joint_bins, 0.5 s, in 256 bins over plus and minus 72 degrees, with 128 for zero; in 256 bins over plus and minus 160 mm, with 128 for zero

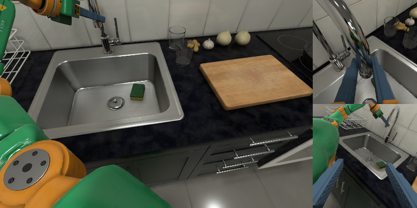R joints 53 51 19 131 -44 87 -5, 215 -84 1199, 9 95 -30, 99 -5 16, 80. L joints 89 93 -52 80 -89 69 -8, 421 490 1141, 84 10 -54, 11 -99 0, 23. Torso joints 776. Camera 114 45 1339, 51 36 -78, 58 -82 0

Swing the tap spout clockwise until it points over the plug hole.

128 128 128 128 128 128 128 255 129 128 130 118 136 132 112 41 128
